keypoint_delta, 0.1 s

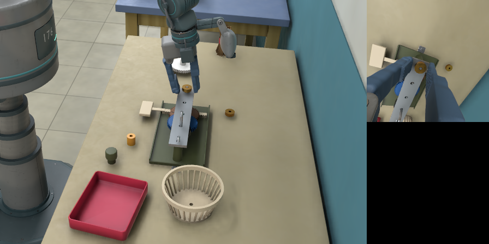R 62 688 1071, 20 98 1, 98 -20 2, 35. Camera 771, 3 60 80, 100 -5 0

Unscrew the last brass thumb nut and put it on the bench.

R499500503501501500497501470
